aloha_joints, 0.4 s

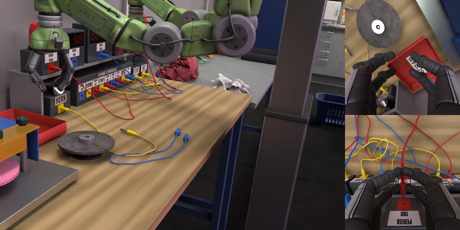R joints 14 9 61 45 110 159 6, 551 -318 178, -2 0 -100, -1 100 0, 0, tips 18 -8 145, 18 6 145, -18 12 146, -18 -11 146. L joints 19 -15 81 53 105 165 -44, 471 330 180, 0 0 -100, 64 77 0, 27, tips 19 22 147, 18 -21 146, -18 -21 146, -18 21 146. Torso joints 771. Base. Camera -165 1144 461, 32 -89 -32, -93 -36 9
[0.327, -0.262, 1.409, 0.922, 1.825, 2.881, -0.764, 0.21, 0.019, 0.022, 0.147, 0.018, -0.021, 0.146, -0.018, -0.021, 0.146, -0.018, 0.021, 0.146, 0.247, 0.161, 1.072, 0.789, 1.924, 2.767, 0.102, 0.00, 0.018, -0.008, 0.145, 0.018, 0.006, 0.145, -0.018, 0.012, 0.146, -0.018, -0.011, 0.146, 0.771, 0.000, 0.000, 0.000]

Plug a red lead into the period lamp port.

[0.327, -0.261, 1.408, 0.922, 1.825, 2.881, -0.764, 0.22, 0.019, 0.022, 0.146, 0.018, -0.022, 0.147, -0.018, -0.021, 0.146, -0.018, 0.021, 0.146, 0.249, 0.182, 0.997, 0.872, 1.979, 2.732, 0.159, 0.00, 0.018, 0.002, 0.140, 0.018, -0.009, 0.137, -0.018, -0.005, 0.138, -0.018, 0.006, 0.138, 0.771, 0.000, 0.000, 0.000]
